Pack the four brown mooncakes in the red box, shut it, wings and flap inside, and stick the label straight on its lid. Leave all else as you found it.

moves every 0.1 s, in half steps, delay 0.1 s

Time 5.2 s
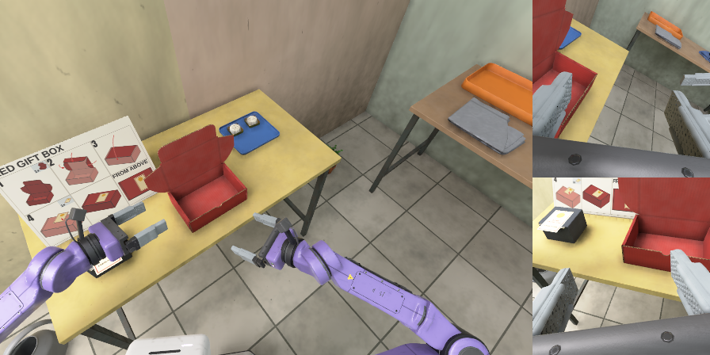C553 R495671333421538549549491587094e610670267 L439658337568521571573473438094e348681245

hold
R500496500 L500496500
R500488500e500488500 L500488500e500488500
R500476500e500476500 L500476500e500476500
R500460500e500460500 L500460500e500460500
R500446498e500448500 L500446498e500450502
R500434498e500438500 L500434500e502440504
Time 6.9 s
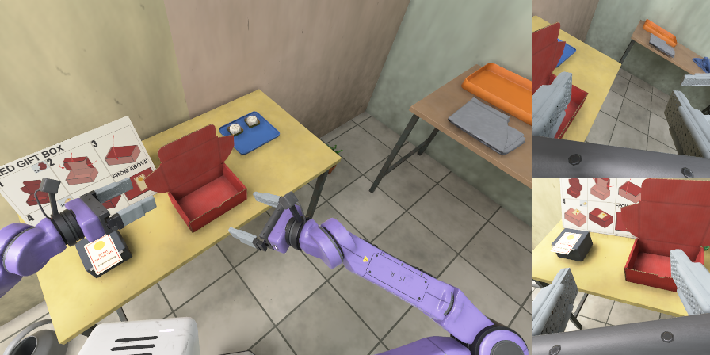C553 R495644333421538549549491587094e610644267 L439631337568521571573473438094e348656246

R500448500e500448500 L500446500e500448500
R500448500e500448500 L500448500e500448500
R500448500e500448500 L500448500e500448498
R500448500e500448500 L500450500e500450498
R500450500e500450500 L500450500e500450498
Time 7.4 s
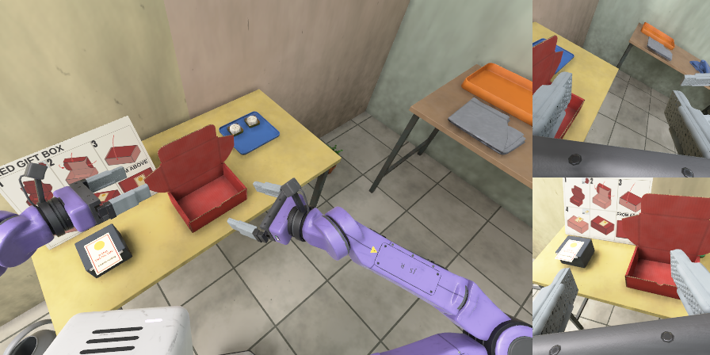C553 R495633333421538549549491587094e610632267 L439620337568521571573473438094e348644246

R500452500e500452500 L500452500e500452498
R500456500e500454500 L500456500e500454498
R500464500e502458500 L500462500e498456494
R500474500 L500474498e498466494
hold
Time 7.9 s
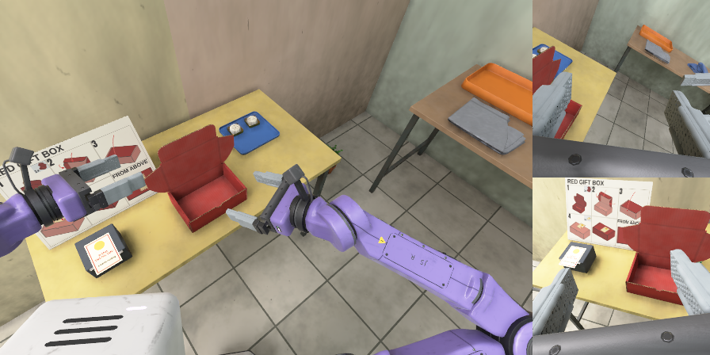C553 R495625333421538549549491587094e610624267 L439612337568521571573473438094e348636245

hold
hold
R500500500
B500500497
B500500490
B500500480
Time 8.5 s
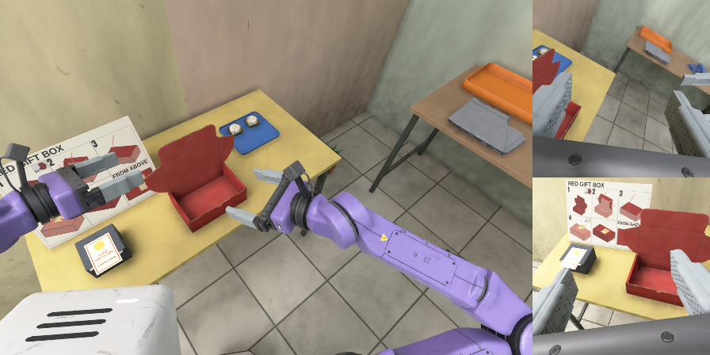C553 R495623333421538549549491587094e610622267 L439610337568521571573473438094e348634245

B500500469
L504500502 B500500458
R504500500 B500500448
B500500440
B500500433
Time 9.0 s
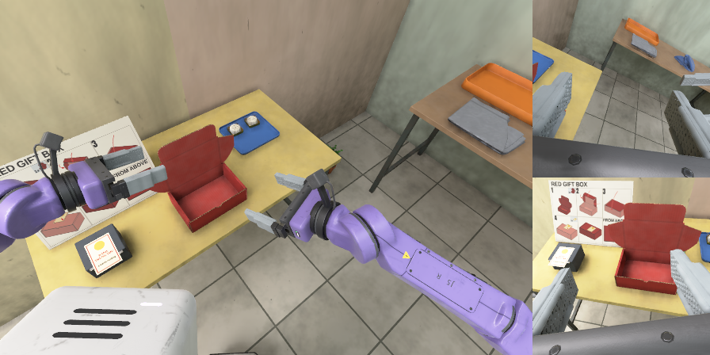C553 R508623331427538557559491580094e614622252 L453610342575521562566473430094e352634260

R502498498 B500500426
B500500421
L502498500 B500500417
B500500414
B500500412
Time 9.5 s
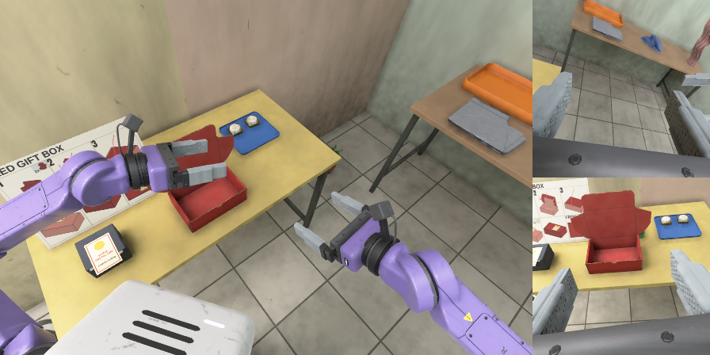C553 R535623321444538574577491563094e618623217 L485610345589521541546473415094e366634293

L501500497 B500500411
B500500413
B500500415
B500500419
R500500500 B500500424
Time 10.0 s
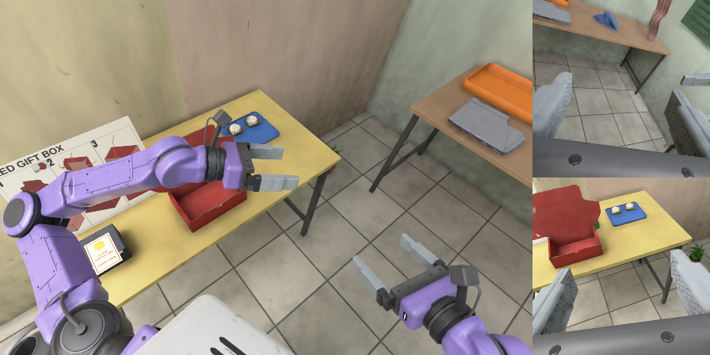C553 R562623301469538587592491537094e610623177 L522610339597521513518473406094e392634324

L498500501 B500500431
B500500438
B500500446
R499500501 B500500456
B500500466
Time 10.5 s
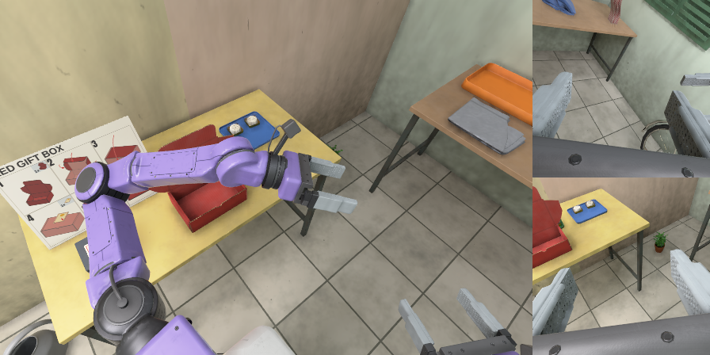C553 R578623280490538592599491514094e596623149 L548610327597521490496473404094e419634343

R497500503 L496500502 B500500476
B500500486
B502500496
B509500500
B519500501
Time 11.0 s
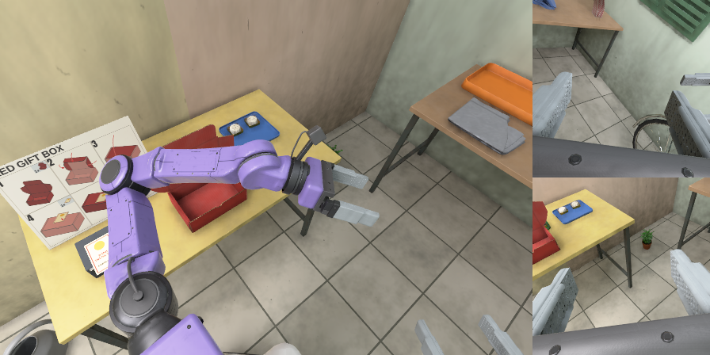C553 R582623273497538593599491507094e591622141 L555610322596521483489473404094e428634347

R503502505 L503502505 B530500500
B539500500
B548500500
B556500500
L502500501 B563500500
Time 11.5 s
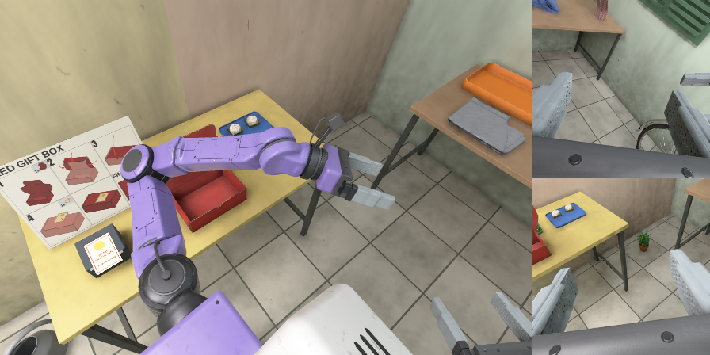C553 R596623285497538593599491507094e607622155 L568610334596521483489473404094e443634361

B569500500
B572500500
B575500500
B575500500
B575500500
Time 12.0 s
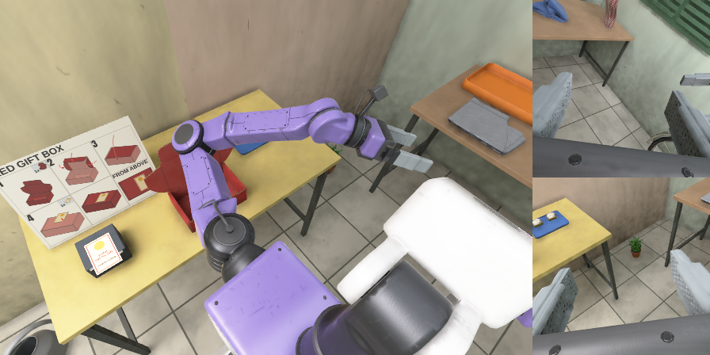C553 R622623308497538592599491507094e633622179 L595610357596521483489473404094e470634385

B572500500
B569500500
B563500500
B556500500
B548500500
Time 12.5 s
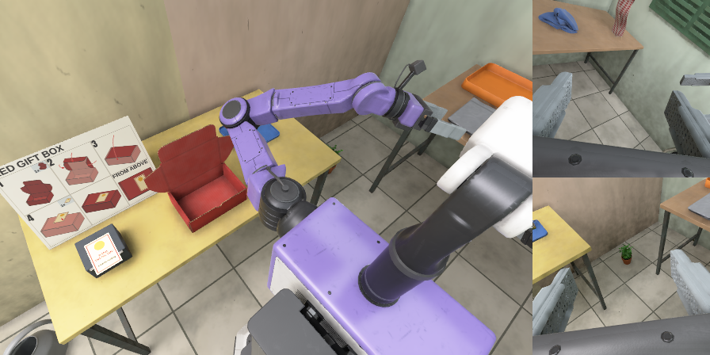C553 R646623330497538592599491507094e654622197 L619610379596521483489473405094e491634403

B540500500
B530500500
B520500500
hold
B503500502
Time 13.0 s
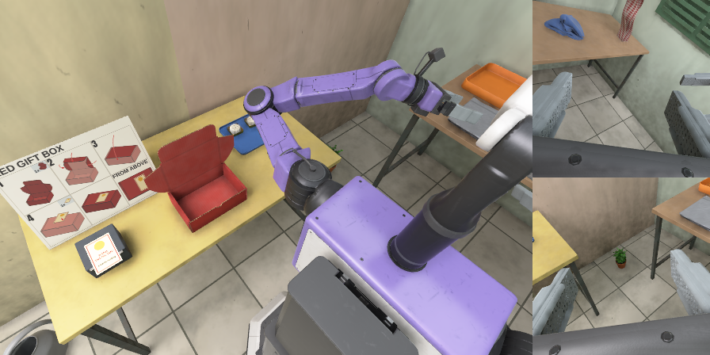C553 R660624342497538592599491507094e668622209 L633611391596521482489472405094e505634416

B501500507
B502500513
B503500520
B505500526
B506500532
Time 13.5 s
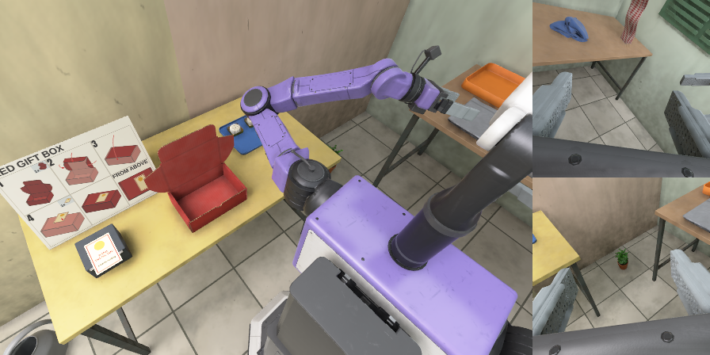C553 R659623346494538592599491511094e673622216 L630610394597521486492473404094e500634414

L497500500 B507500537
B508500542
R499500501 B510500548
L500500503 B511501553
B511501558
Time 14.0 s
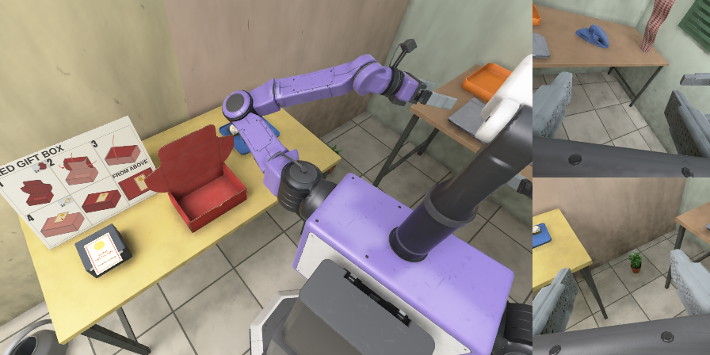C553 R653623360482538591597491523094e683622231 L618610404598521498504473404094e489634409

B512501562
R497498500 B513501567
B514501571
L498500501 B514501575
B515501578
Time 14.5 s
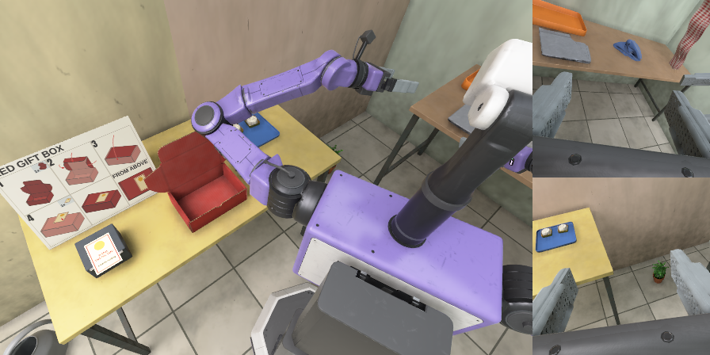C553 R638623387461538584588491546094e699621273 L594610421595521522528473408094e464634391

B516501582
B517501585
R498500501 B517502587
B517502589
B517502590
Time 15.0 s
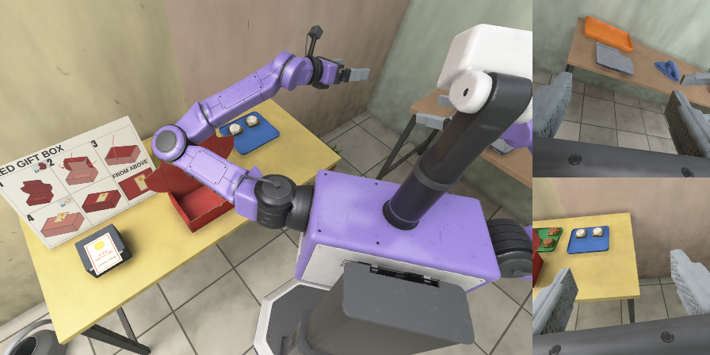C553 R615623409440538571574491567094e704621311 L564610430586521546550473418094e448634370

B518502591
B518502593
B518502593
B518502593
B519502593
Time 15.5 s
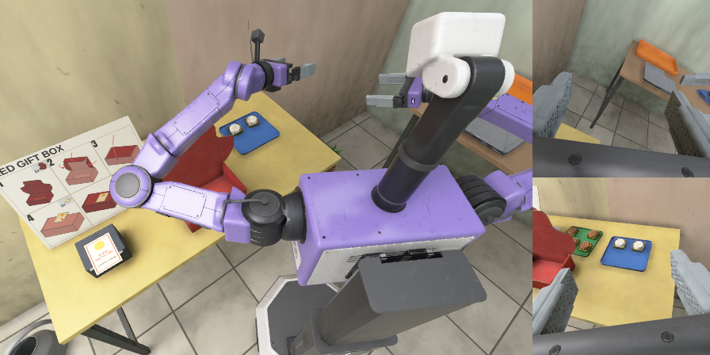C553 R581623427421538548549491587094e696621362 L525610431567521571574473438094e435634337

B518502593
B518502592
B517502590
B517502588
B516502586
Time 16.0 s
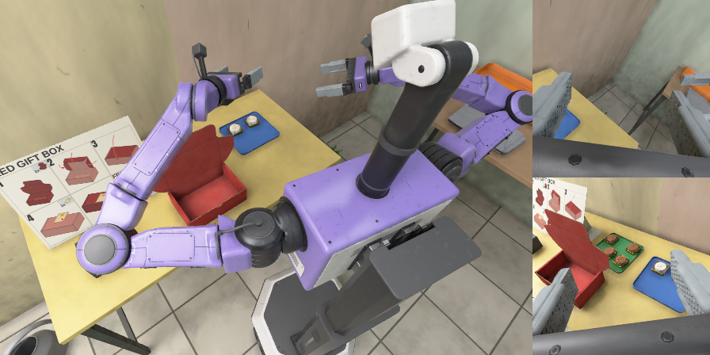C553 R542623434410538520518491598094e672621409 L488610420541521589590473465094e432634302

B516502584
B516502581
B515502578
B514502574
B513502570
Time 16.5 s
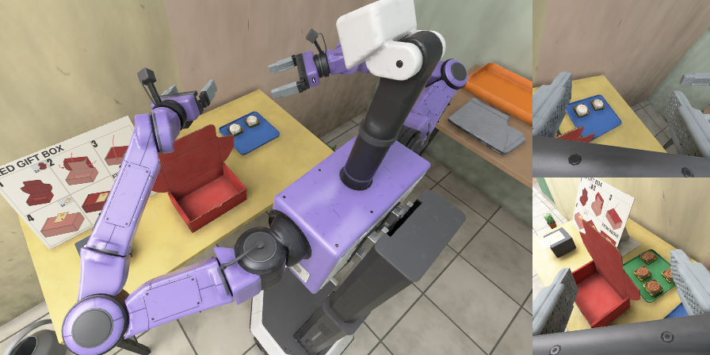C553 R507623429408538494489491599094e639621442 L459610400514521597596473492094e439634271

B513501566
B512501562
B511501558
B510501553
R503500500 B509501548
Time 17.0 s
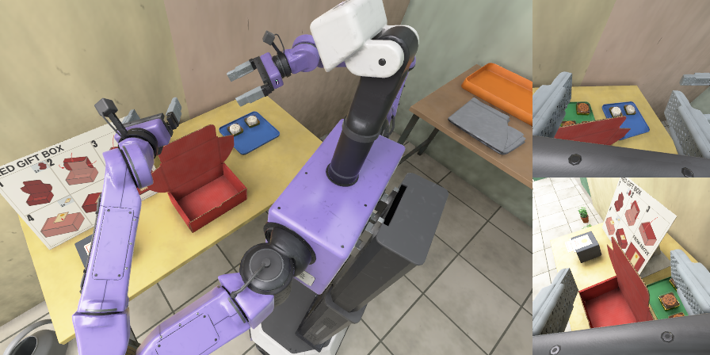C553 R481623418412538473467491594094e607621461 L441610379492521597595473514094e451634249

B508501543
L501500502 B507501538
B506501531
L501500502 B504501525
B503501520
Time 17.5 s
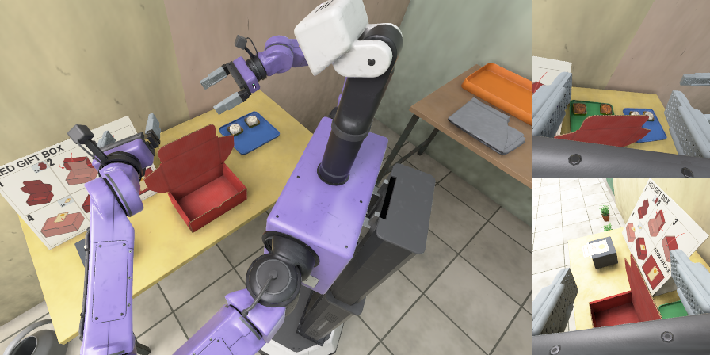C553 R467623408416538461454491588094e585622469 L433610364478521595592473527094e461634237

R503498501 B502501515
L504498503 B502501509
hold
R501500502
hold
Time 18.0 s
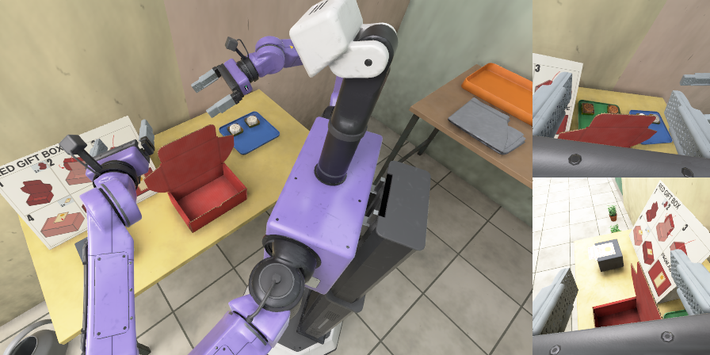C553 R463623405418538457451491586094e578622470 L431610359474521594591473531094e464634234

hold
hold
L499500498
hold
hold
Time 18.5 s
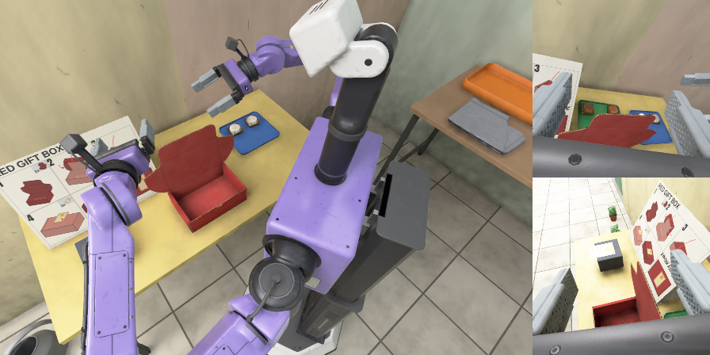C553 R463623405418538457451491586094e578622470 L431610359474521594591473531094e464634234

hold
B500500500 E501502
E508518
E519544
E529568
E532575
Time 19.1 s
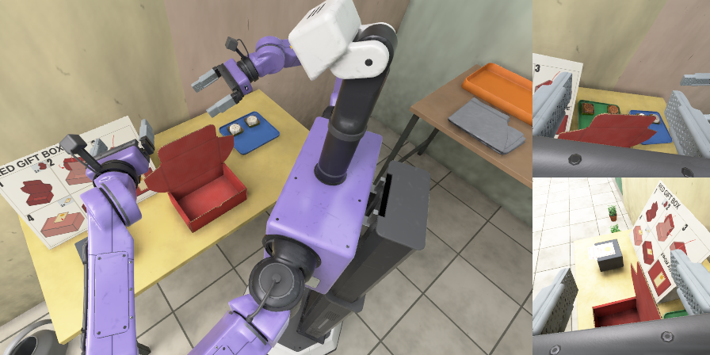C553 R463623405418538457451491586094e578622470 L431610359474521594591473532094e464634234

E525558
hold
hold
hold
hold
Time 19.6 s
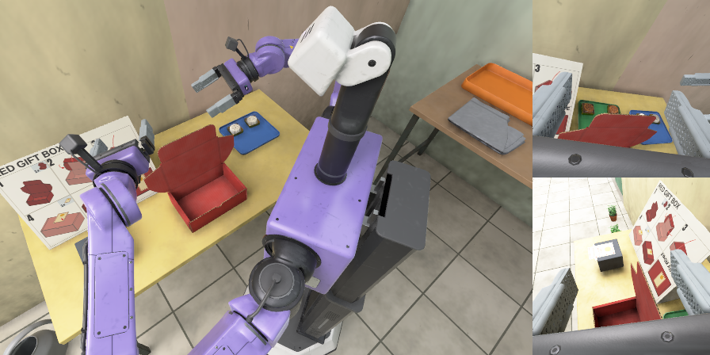C553 R463623405418538457451491586094e578622470 L431610359474521594591473532094e464634234

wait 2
R488520540503500495500 L492514482489504512497
R475540579503502489500e498538507 L482530464480506521494
R466560616505502484500e499548509 L475542449471510533500
R462568630505502482500 L471548444467510536497
R463570632506502481500 L471548442466512536500
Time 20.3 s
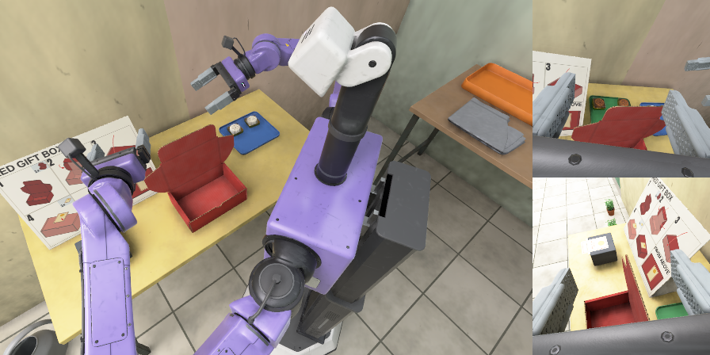C553 R460628414420542458451492587094e578626471 L429613355474526593594483531088e467634231

R463572627507504483500 L470548440466510536497
R463576619507504483500 L470548440466510536500
R462584611506504481500 L470548440466510536497
R464592602506502481500 L470548440466512536500
R466602595506504481495 L470548440466512536497
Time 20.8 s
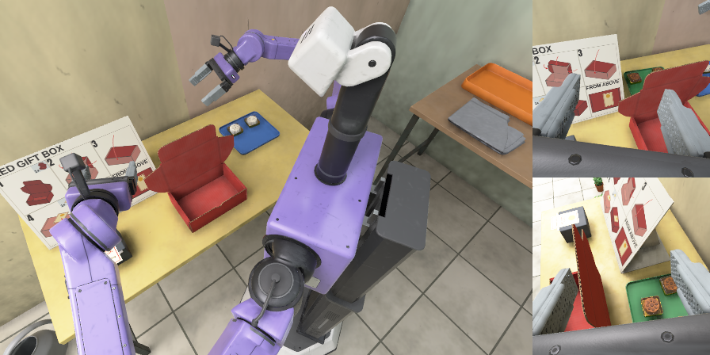C553 R453642439425553461451494587094e576628472 L423623344472540587596514524079e473633227

R466610584509504482500 L470548438466510536500
R468618576509504482500 L470548438466510536497
R468626565508504480500 L470546438466510536500
R468634559506504481495 L468546439465510534497
R470638552506504481500 L468546439465510534500
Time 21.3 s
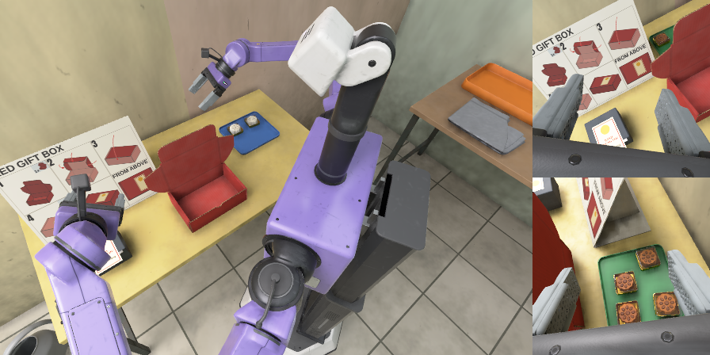C553 R446666456432565465452497588084e565623473 L417633331466553578589544509070e481633222

R470642550507502483497 L468546439466510536497
R471642547507502483500 L468546439466510536500
R471642547507502483497 L468546439466510536497
R471642547507504483500 L467544437466510536500
R472636545507504483500 L468544439466510536497e534490489
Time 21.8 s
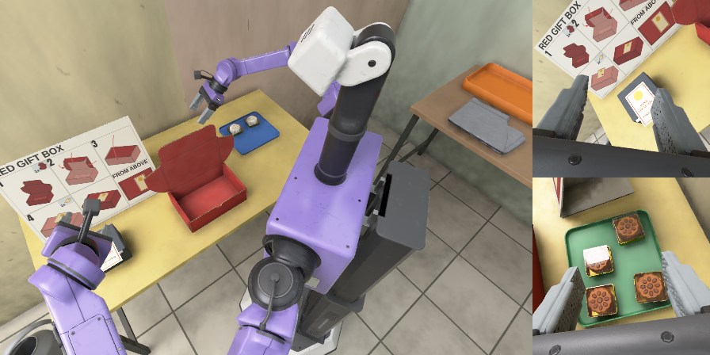C553 R440691465440573468452499588078e552625473 L411641320458559568577563493064e485633220

R479600532 L468544439466510536500
L469540443467510534500
L478530457476508524500
L489516474
hold
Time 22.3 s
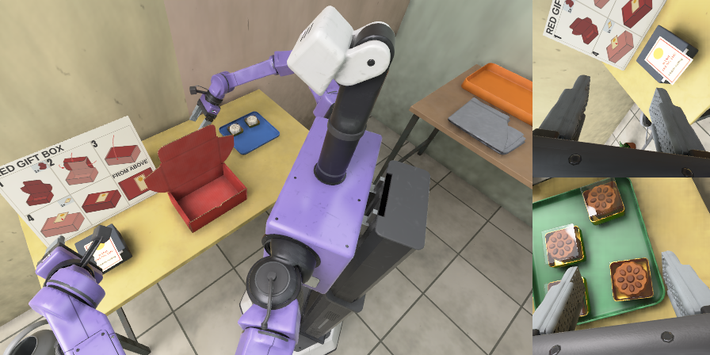C553 R436710471445579471454500589078e541630472 L404650309448562558559576472061e492631218

R500500500
hold
hold
hold
Re508518504
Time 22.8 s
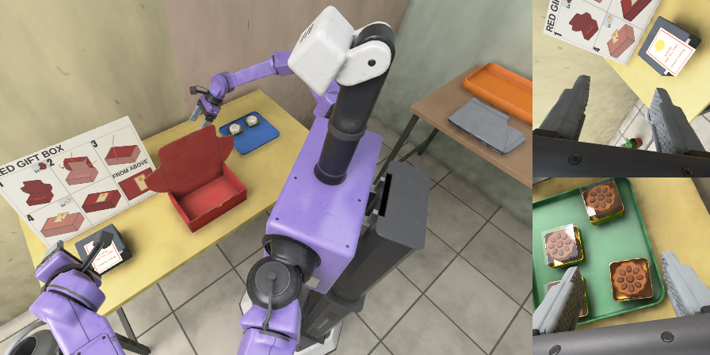C553 R436710471445579472454500589078e541630471 L404650307447562557557576470061e492631218

Re514530506
Re516544505
Re516548505
Re518550505 Le498500501
Re520562504
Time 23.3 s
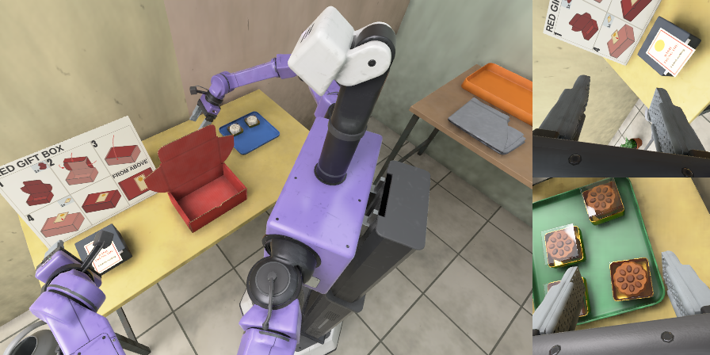C553 R436710471445579472454500589078e543634472 L404650307447562557557576470061e492631218

Re524568503
Re519554500
Re514548498
Re511542496
hold
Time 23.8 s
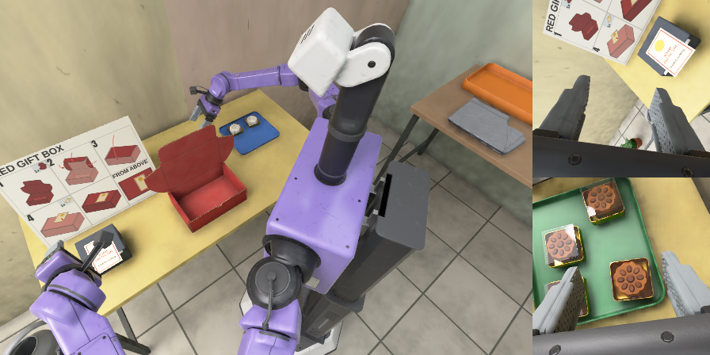C553 R436709471445579472454500589078e547645473 L404650307447562557557576470061e492631218

hold
hold
R500500500
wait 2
R498524501499502498500
R496550501
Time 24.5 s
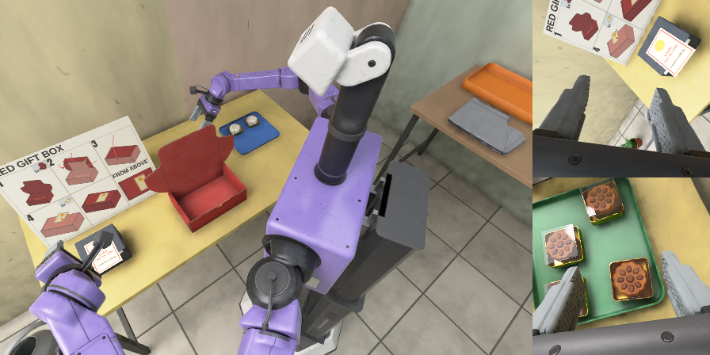C553 R436709471445579472454500589078e547648472 L404650307447562557557576470061e492631218

R494572502499504498500
R495574504
R496570501
R498560501500502500500
R500544500
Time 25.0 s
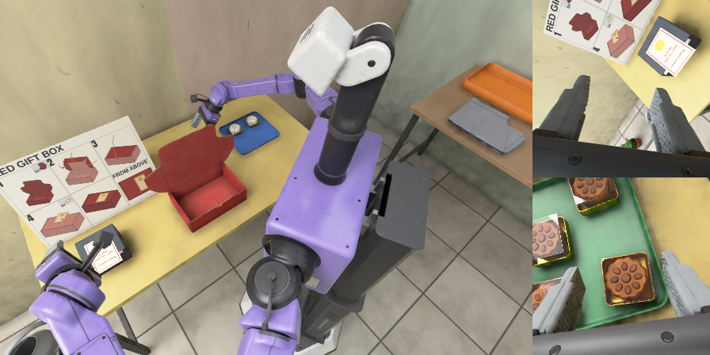C553 R435721472445579472455501590078e544652471 L404650307447562557557576470061e492631218

R501530502
R500514500
hold
hold
R500500500502500499475
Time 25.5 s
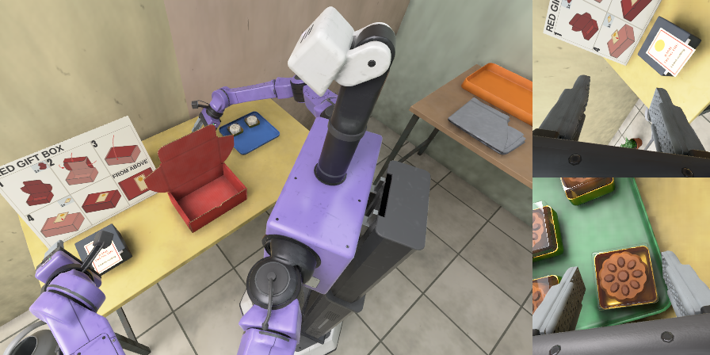C553 R435727472445579473456501590078e543655470 L404650307447562557557576470061e492631218

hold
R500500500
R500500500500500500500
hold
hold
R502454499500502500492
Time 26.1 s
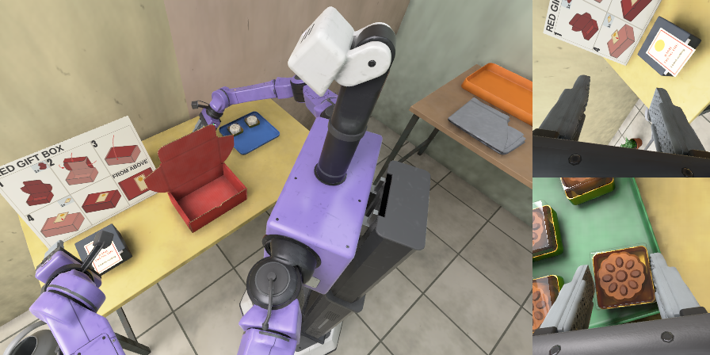C553 R435727472445579473456500590057e543655470 L404650307447562557557576470061e492631218

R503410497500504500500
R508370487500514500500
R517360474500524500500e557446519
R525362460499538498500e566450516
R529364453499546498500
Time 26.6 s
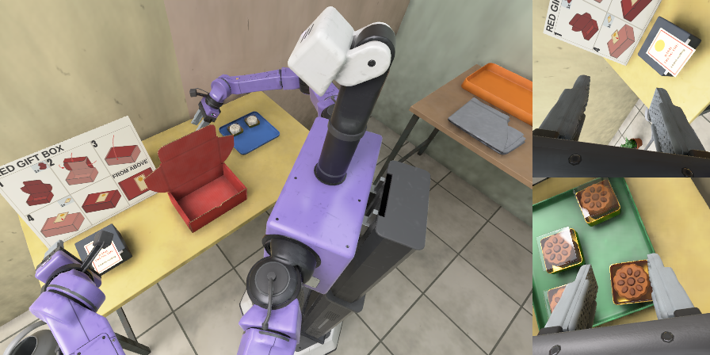C553 R437706469443579479466500594049e551646473 L404650307447562557557576470061e492631218

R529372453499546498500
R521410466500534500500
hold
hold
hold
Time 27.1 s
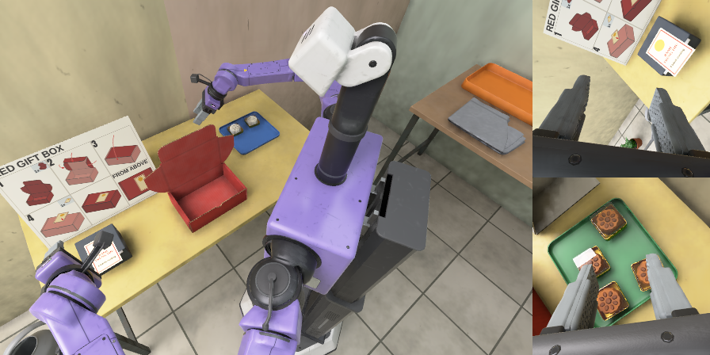C553 R441689462440579492487500599049e558640474 L404650307447562557557576470061e492631218

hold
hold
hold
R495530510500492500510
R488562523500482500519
